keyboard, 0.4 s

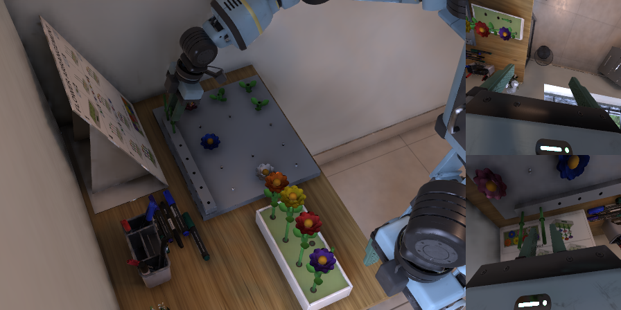R -159 1054 887, -36 92 -16, 41 0 -91, 26. L 220 712 269, 0 100 0, 42 0 -91, 110. Base. Camera 1178, -1 81 58, 100 1 0

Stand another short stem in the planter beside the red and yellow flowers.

R> a5 f3 s3
